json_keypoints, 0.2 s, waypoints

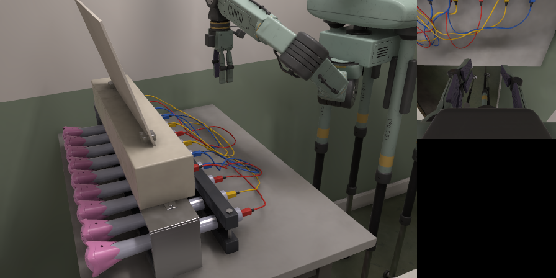R 531 -233 220, 1 0 -100, -18 -98 0, 60. Base. Camera 1235 771 600, -48 -75 -45, -83 56 -4
{"arm": {"points": [530.2, -232.9, 340.2, 538.2, -193.6, 220.2, 523.7, -272.4, 220.1]}, "base": [0.0, 0.0, 0.000]}

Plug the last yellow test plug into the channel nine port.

{"arm": {"points": [486.9, -208.0, 340.2, 493.4, -168.0, 220.3, 478.7, -246.8, 220.0]}}
